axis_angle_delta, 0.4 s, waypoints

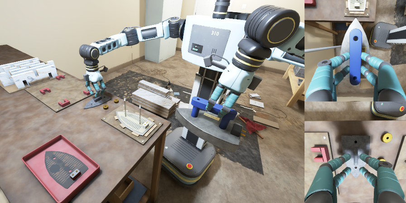R 571 -346 49, 0 0 -100, -20 98 0, 20, tips 19 -18 131, 19 18 131, -19 18 131, -19 -18 131. L 478 253 242, 4 -17 -99, -98 -20 0, 18, tips 19 18 130, 19 -17 130, -19 -17 130, -19 17 130. Base. Camera 866 359 491, -60 -57 -57, -71 70 5

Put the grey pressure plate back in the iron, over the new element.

right position: -0.2 0.1 -3.4; rotation: 0.95 0.31 0.00 0.5; gripper: 2.5; thumb: 0.0 -0.3 0.0; index: 0.0 0.3 0.0; middle: 0.0 0.3 0.0; ring: 0.0 -0.3 0.0
left position: 0.0 0.0 0.1; gripper: 0.3; thumb: 0.0 -3.3 -1.8; index: 0.0 4.8 -4.7; middle: 0.0 4.9 -5.0; ring: 0.0 -4.9 -4.6
base: 0.0 0.0 0.0
